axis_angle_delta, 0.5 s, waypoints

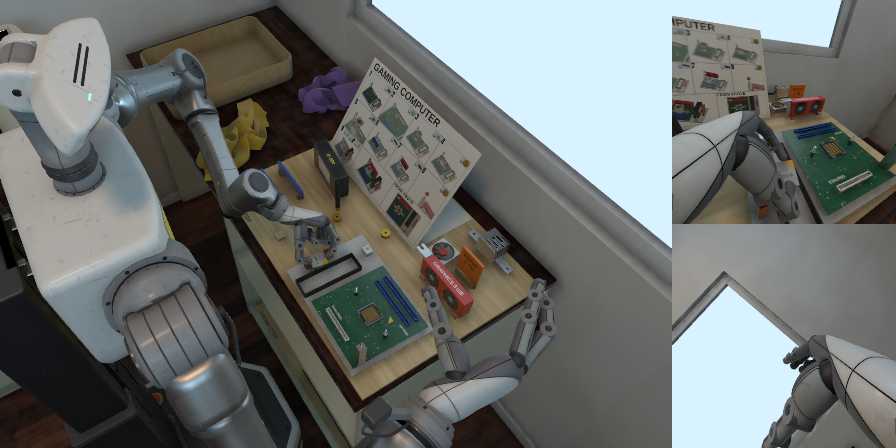R 394 -427 588, 62 78 6, 76 -62 20, 104, tips 9 -10 133, 25 112 135, 7 113 135, -11 113 131. L 429 3 88, -9 -64 -76, -99 14 0, 21, tips 14 -19 123, 19 -65 124, 7 -48 68, -11 -46 61. Base. Camera 81 -602 1133, 33 51 -79, 84 -54 0

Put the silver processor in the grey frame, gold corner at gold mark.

right position: 0.0 -0.1 0.0; rotation: -0.53 -0.56 0.63 0.1
left position: 3.2 -13.0 0.7; rotation: 0.07 -0.07 1.00 4.4; gripper: 0.6; thumb: 0.0 -1.0 -0.2; index: 0.1 0.9 -0.4; middle: 0.0 0.0 0.1; ring: 0.0 0.0 0.1
base: 0.0 0.0 0.0
